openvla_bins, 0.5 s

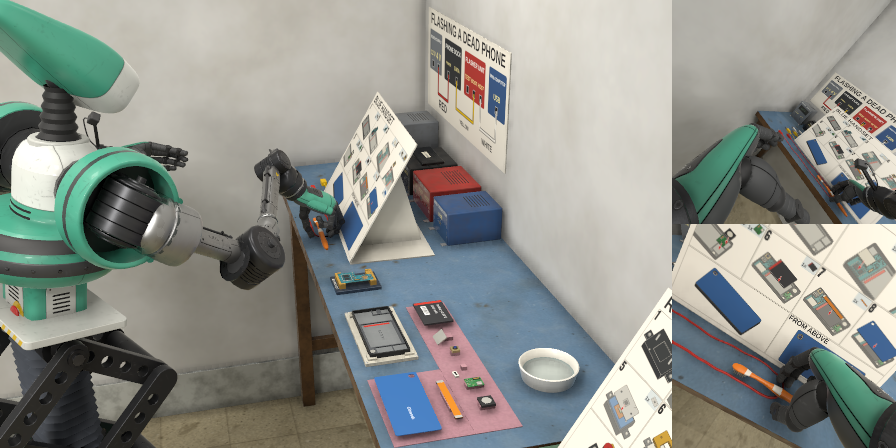R -36 17 1953, 2 84 54, 98 -12 16, 28, tips 15 25 124, 23 68 125, 6 68 125, -10 40 66, -21 39 60. L -394 -147 1999, 93 33 -16, -29 40 -87, 96, tips 15 12 123, 21 -106 124, 4 -106 125, -13 -107 122, -28 -104 102. Base. Camera 842, -4 -91 -42

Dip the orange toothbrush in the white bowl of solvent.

128 127 129 128 126 127 54 128 132 128 128 124 128 128 125 128 128 128 128 128 128 128 128 128 128 128 128 128 255 128 128 128 128 128 128 128 128 128 128 128 128 128 128 128 128 128 128
